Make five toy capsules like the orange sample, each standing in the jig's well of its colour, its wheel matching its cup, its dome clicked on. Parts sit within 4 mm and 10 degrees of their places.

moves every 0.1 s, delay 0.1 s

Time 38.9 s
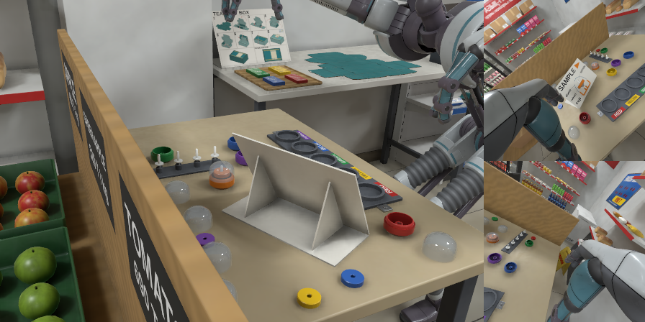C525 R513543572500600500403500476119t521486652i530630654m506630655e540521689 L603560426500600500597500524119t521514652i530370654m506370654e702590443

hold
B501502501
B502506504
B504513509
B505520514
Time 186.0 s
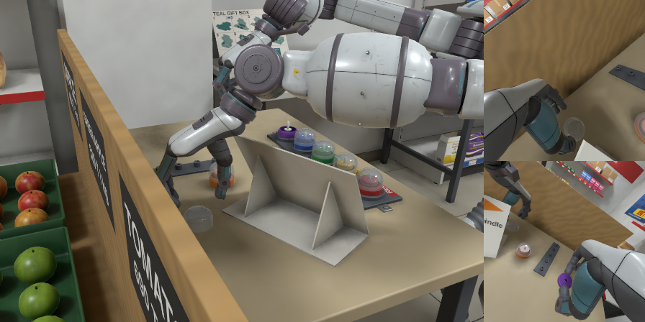C525 R507587517495600498409495459015t524532634i526581635m509556578e573540641 L484605428501600500597499525066t521485653i530399654m506399654e620548401

R544511531501492499500e529516541 L501504500
R545512527500492498500e529516537
R543514524500492498500e528514532
R537516519500494498500
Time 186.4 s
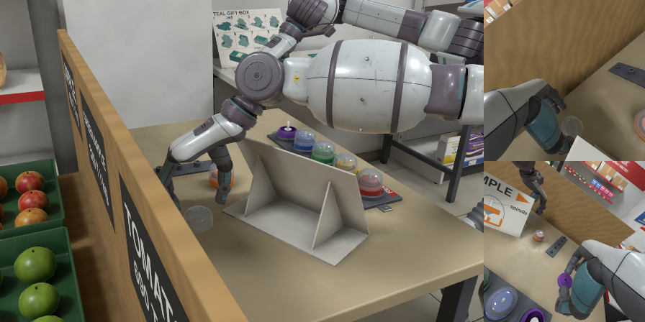C525 R523591529495600498414495449015t524532634i526581635m509556578e582545654 L485607428500600500597500525066t521485653i530399654m506399654e621549401

R529517513500496498500t502514494
R516516506
R505512501501499499500
R500508500
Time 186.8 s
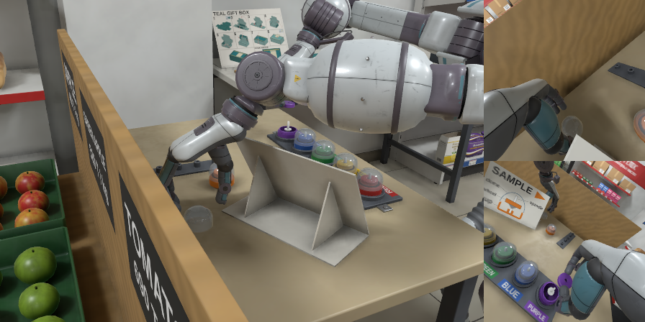C525 R536598535496600497417495444015t524533634i526581635m509556578e590550662 L485607429500600500597500525066t521485653i530399654m506399654e621549401

hold
hold
hold
hold
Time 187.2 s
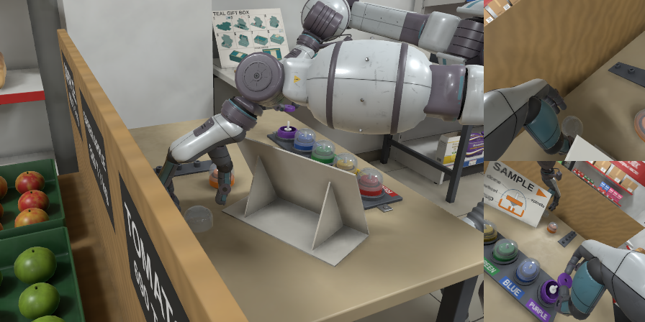C525 R536599535497600498418496443015t524533634i526581635m509556578e590550662 L485607429500600500597500525066t521485653i530399654m506399654e621549401

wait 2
R501504499 L499505500
R502509498 L499510500
R502514498 L500515500
R501516499 L500515500
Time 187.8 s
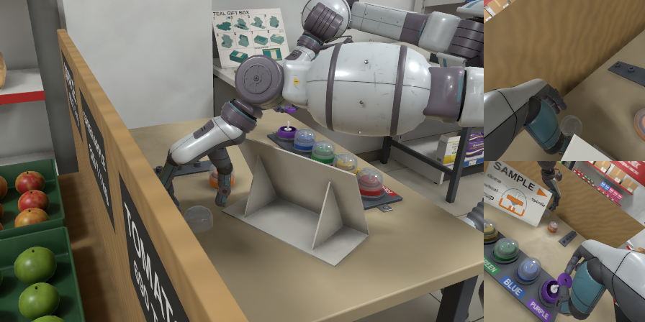C525 R536601534497600498418496443015t524533634i526581635m509556578e590551662 L484609429501600500597499525066t521485653i530399654m506399654e620551401

R500514500 L500513500
R500510500 L500510500t500498500i500502500m500502500
R500507500 L500508500t500495500i500505500m500505500
R500506500 L500505500t500491500i500509500m500509500
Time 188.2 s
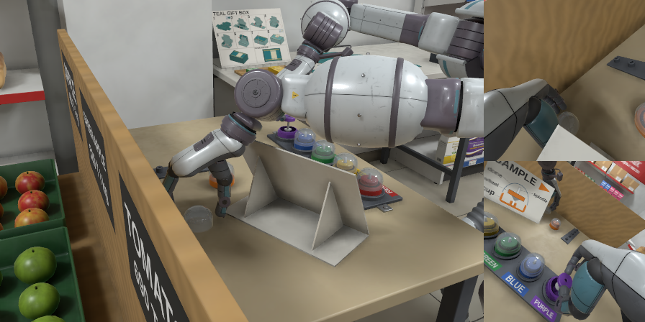C525 R536607534497600498418496443015t524533634i526581635m509556578e589552662 L484615429500600500597500525065t521485653i530400654m506400654e620553401

R500505500 L500502500t500489500i500511500m500510500
R500504500 Lt500489500i500511500m500511500
Lt500502500i500499500m500511500
R500501500 Lt501497499i500502499m500500499
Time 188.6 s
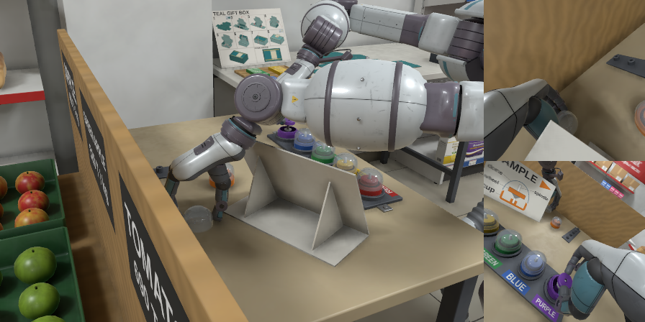C525 R536609534497600498418496443015t524533634i526581635m509556578e589553662 L484615429500600500597500525049t521478654i530408655m506410655e620554401

Lt501486497i500507498m500501498
Lt502475495i500513498m500502498
Lt501476495i500514497m500506498
R500503500t501512495i502489496 Lt501479496i499515497m500507498
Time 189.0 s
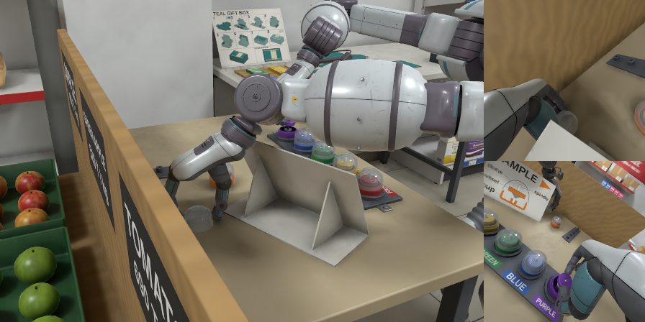C525 R536609534497600498418496444015t524533634i526581635m509556578e589553662 L484615428500600500597500525047t521476653i530408654m506410654e620554401

R501507500t501509496i501492497 Lt501481497
R501509500t500503499i500497499 Lt501482497i499514498
R500507500t500499500i499500500 Lm501506499
R500504500i500501500 L500496500i500513498
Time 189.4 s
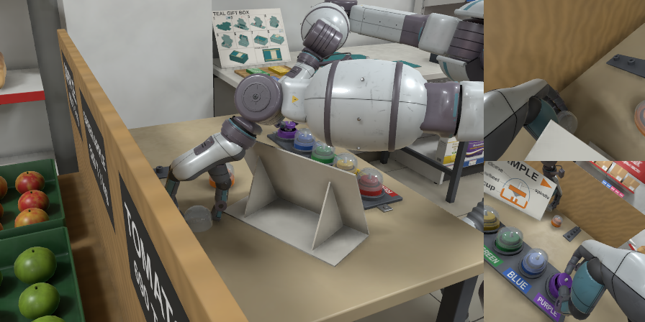C525 R536611534497600498418496444016t524532634i526582635m509556578e589554662 L484615428500600500597500525046t521476653i530409654m505410654e620554401

R500502500t500499500 L500490501t501482497
Rt500499500 L500479502i500512498e501487501
Rt500496500i500502499 L499470506t501483497e501482503
R500500501t500492501i499508499m500499504 L498461513e498479507
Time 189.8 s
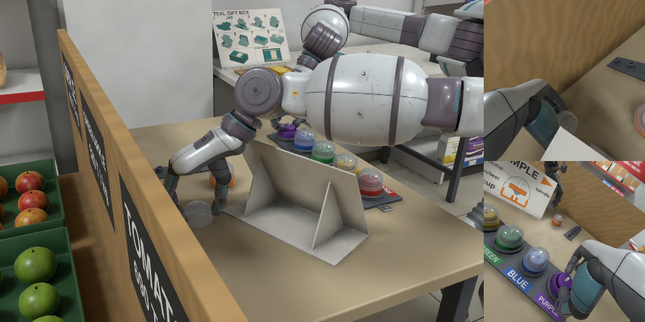C525 R536612534497600498418496444018t524531634i526584636m509556578e589554662 L484610429500600500597500525046t521476653i530409655m506410654e620549401

Rt500492499i499509499m500499507e501497501 L498456520500501500500e495478510
Rt500497499i499505500m500500507 L498455528e495476513
Rt500501499m499500508 L499457533500501500500
Rm499500507 L500461539500502500500
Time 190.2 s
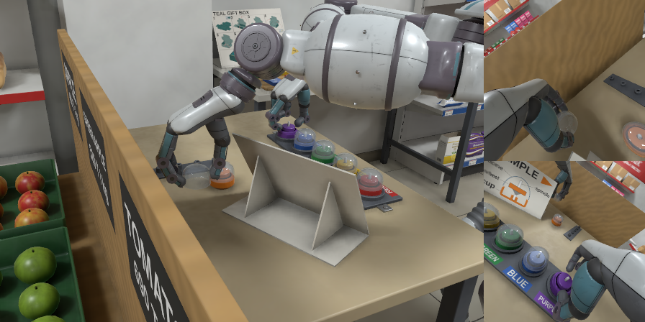C525 R536612534497600498418496444029t524523633i525591635m509555585e589553662 L484592438500600500597500524046t521476653i530409655m506410654e618540406

Rt500502500m500499506 L502466542
R500500500 L504470545500502500500e494480517
Rm500500502 L506473547500502500500e494479518
L509475547500502500500
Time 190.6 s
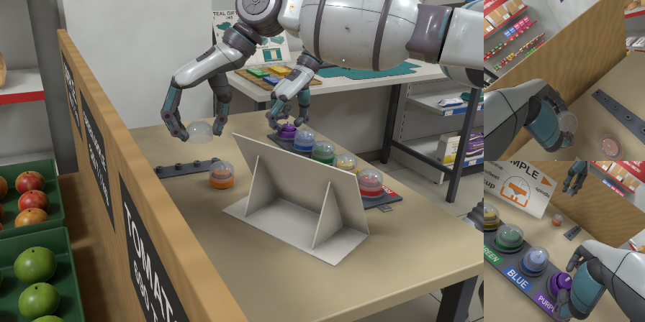C525 R536612534497600498418496444026t524526633i525591635m509554592e589553662 L485578456500600500598500522046t521476653i530409655m506410654e615532414

L512478549500502499500
L514481549500502499500
L516484550500503500500e497486514
L519487549500503500500e498485513
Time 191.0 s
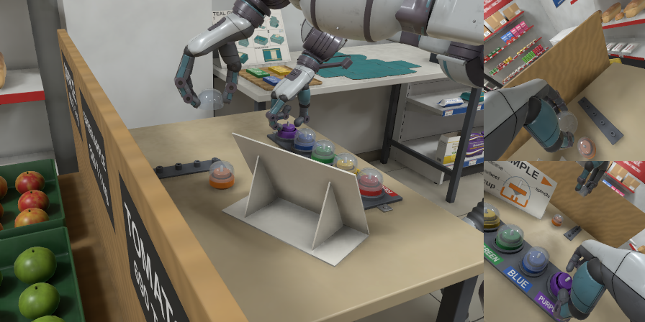C525 R536612534497600498418496444026t524526633i525591635m508554593e589553662 L490569476500600500598500519046t521476653i530409655m506410654e613526420

R500499500 L522489549e499487512
R500495500 L525493548501502499500e499488511
R500490501 L527496547501503500500
R497483506 L530499545500503500500
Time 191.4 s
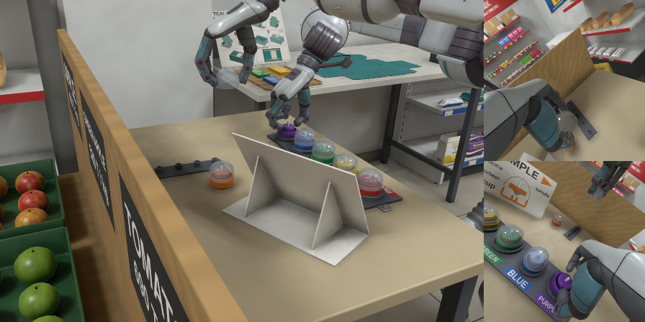C525 R536611534497600498418496443026t524526633i525591635m508554593e590553662 L500565497500600500599500516046t521476653i530409655m506410654e613521424

R492479513 L532502543500502499500e499491509
R481477522 L534506542500502499500e499491509
R472478529500499499500 L535511540500502499500e498495508
R462480529 L536517537500503499500e498499505
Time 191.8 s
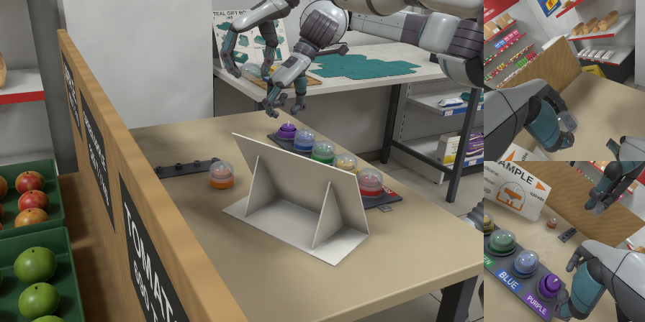C525 R531602541497600498418496443026t524526633i525591635m508554593e594553666 L514567515499600500599501512046t521476653i530409655m506410654e613518427

R455481522501500499500 L536521534e498501504
R452482512 L535527529501502499500e497504503
R452485503501500499500 L533533525e496506503
R458488495501500499500 L528538519500501499500
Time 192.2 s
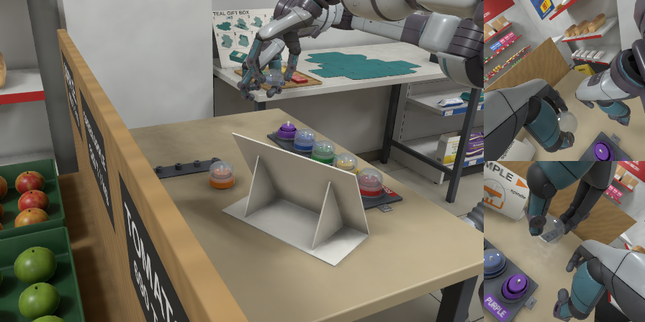C525 R513595549499600499418498443026t524526633i525591635m508554593e591550662 L529577528500600500600500509046t521476653i530409655m506410654e611519429

R466492491 L523542515500501499500
R478495492 L515541509
R487496494 L508535504e495514500
R494498497 L504524501500501500500t502483497
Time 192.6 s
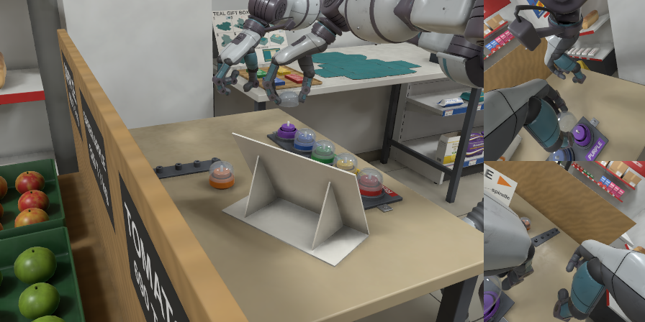C525 R501592546501600500418500443026t524526633i525591635m508554593e585547657 L536591534500600500600500509046t521476653i530409655m506410654e609524429

L502514501
L501507500
hold
hold
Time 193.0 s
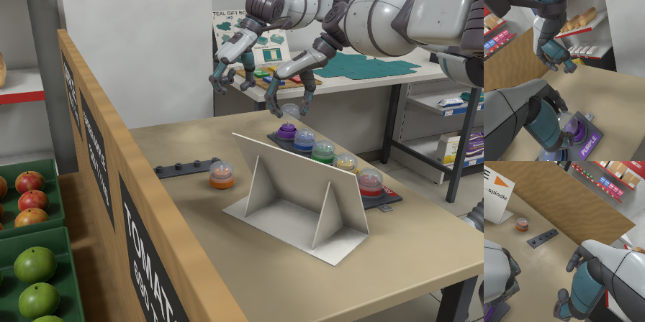C525 R499591546500600500418499443026t524526633i525591635m508554593e584547656 L538599534500600500600500508046t521476653i530409655m506411654e608527429

hold
hold
L499505500t503473494i499519496m500509498
L499510500t504462489i499526493m500512496
L499514501t504461489m500512496
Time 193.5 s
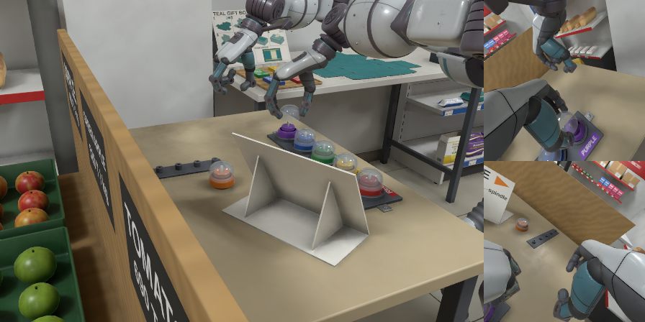C525 R499591546500600500418499443026t524526633i525591635m508554593e584547656 L537601534500600500600500508045t522476653i530410654m506411654e608528429

L500515501t504460488i499527492m501514496
L500514500
L500512500e499504500
Re500496499 L500510500
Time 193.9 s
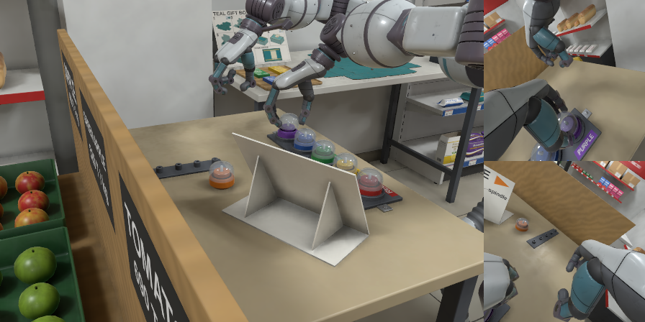C525 R499591545500600500418499443026t524526633i525591635m508554593e584547656 L537606534500600500600500508046t522476653i530409654m506412654e607532429

L500509500
L500509500
L500510499
L500512499
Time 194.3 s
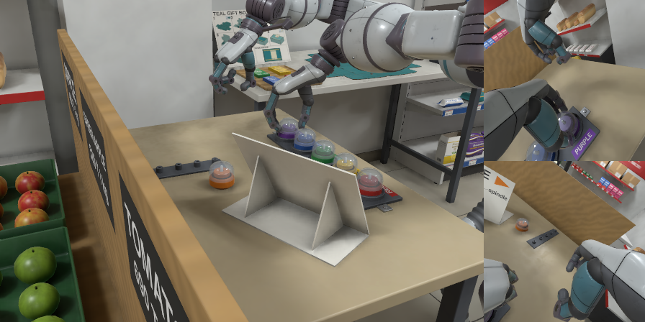C525 R500591545500600500418499443026t524526633i525591635m508554593e584546656 L537609534499600500600501508046t522477653i530409654m506411654e606533430

L500515500
L500515500
L500513500
R498501500 L500507500
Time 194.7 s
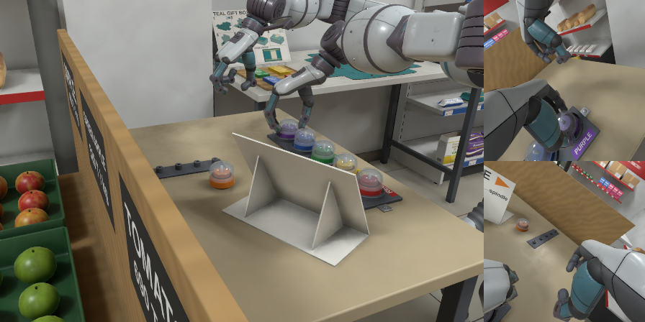C525 R500591545499600500418499443026t524526633i525591635m508554593e584546656 L537609534499600500600501508046t522477653i530409654m506412654e606533430

L500501500
L500495500e502494499
L501489500
L501489500
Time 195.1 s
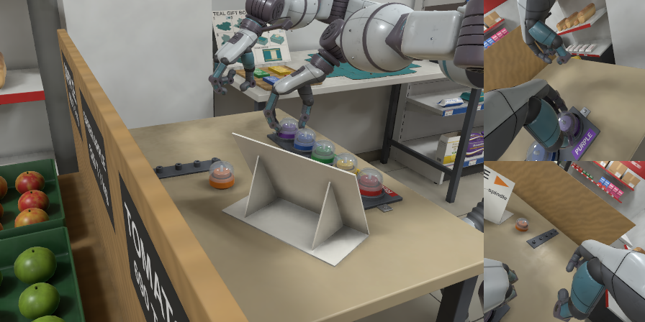C525 R499591545500600500418500443026t524526633i525591635m508554593e584546656 L537608534500600500600500508046t522477653i530409654m506411654e607532430

hold
hold
hold
hold
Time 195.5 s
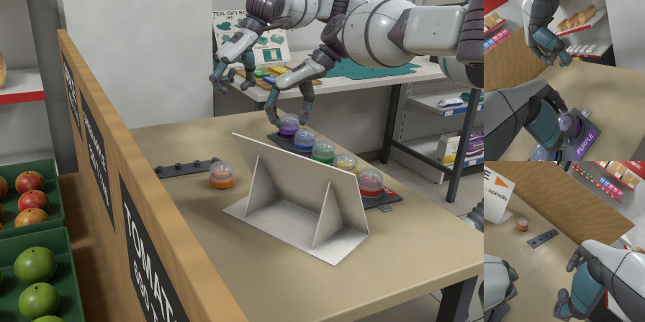C525 R499591545500600500418499443026t524526633i525591635m508554593e584546656 L537606534500600500600500508046t522477653i530409654m506411654e607531430

hold
hold
R500497500t500497501i500502501 L500505500t501476495i500515497m500508498
R500493500t500498500i500501500 L500510500t500498500i500502500m500501500
R500486503t498495505i499504505 L500509500t500501500i500499500m500499500
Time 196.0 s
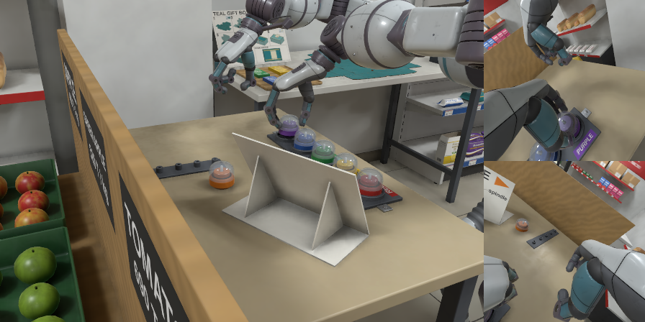C525 R499590546500600500418499443029t524524634i525592636m508554593e584546656 L537608534500600500600500508048t522478654i530409655m505411655e607532430

R501481507t500499501i500502501 L500504500
R503479517t496496507i498504506 L501502500t500501500i499500500m500500499
R505482526t500499502i499501502 Li500499500m500499500
R504485528t497496508i498504508 L500497500t500504500i500496500m500495500
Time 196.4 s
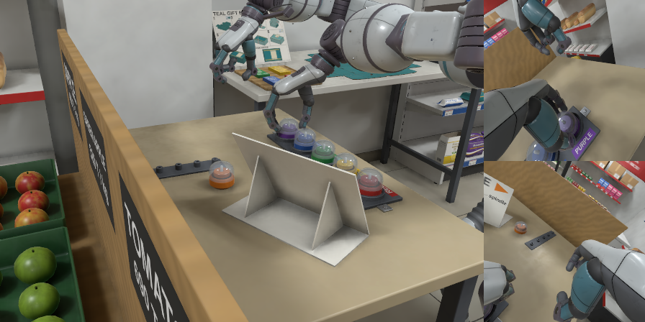C525 R500582552499600500418499443034t522520639i523596641m508554593e587546659 L537609534500600500600500508052t522479654i530406655m505409654e607533429

R504490524t500498504i500500501 L500491500m501495500
R502494517t500496506i499503506 L500482500t500504500i500493500m501492500e503489500
R502496510t500495508i499506509 L501475499t500500499i500497500m500497500e505484499
R501498504t502496508i499505509 L503466497t500502500i500495500m500496500e507480498
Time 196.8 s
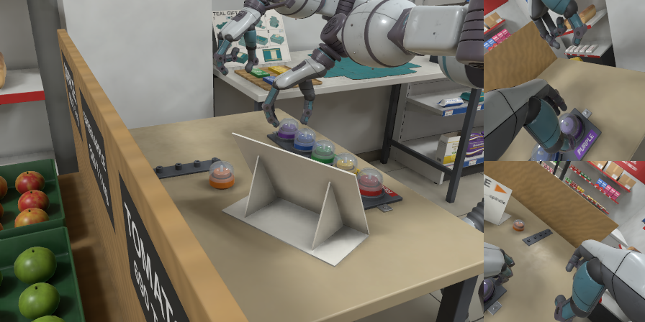C525 R501579560499600499418499443041t522516647i522601648m508554593e592548663 L537602534500600500600500508062t522483653i530400655m506402655e608529429

Rt503496506i500503506 L506460493t500505500i500494500m500495500e510478494
Rt502499503 L511458487t500509500i500491500m500491500e514478487
Rt499499501 L515463482t500508500i500492500m500492500e517480481
R500500500t499499500 L516470481i500496500
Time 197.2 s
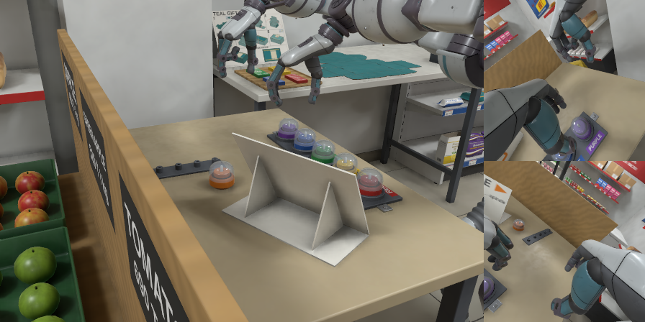C525 R502579560500600499418499443046t523513653i522604654m508554593e592548663 L542586529500600500600500508077t522490653i530392655m506394655e613520424

Rt498499500 L514478484i499500500
L510487489i500501500m500499500
L505492493
L502496497
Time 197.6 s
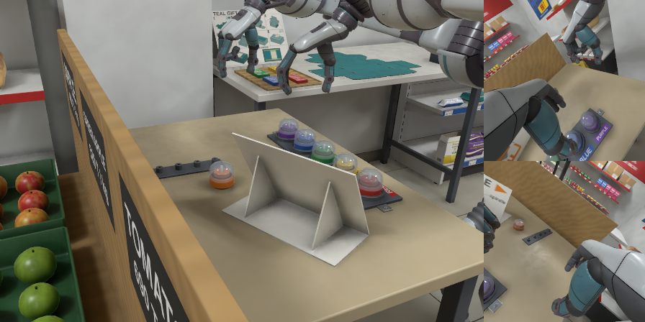C525 R502579560500600500418499443047t521512653i522604654m508554593e592548663 L546579524500600500600500508080t522492653i530391655m506392655e618517418

hold
hold
L500500500
hold
